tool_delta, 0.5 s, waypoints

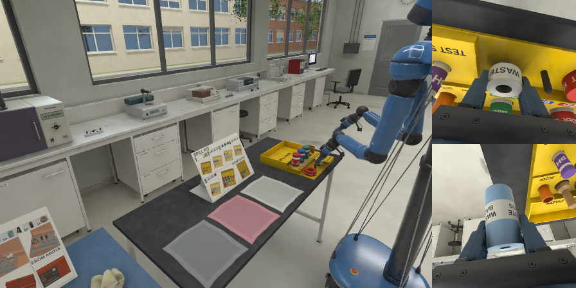R 870 642 1680, -46 79 41, -67 0 -74, 51. L 694 787 1506, -32 90 29, -68 0 -74, 50. Base. Camera 832, -1 39 92, 100 3 0

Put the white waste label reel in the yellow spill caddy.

R499499500500500500493 L504500509500500500494 B500500500
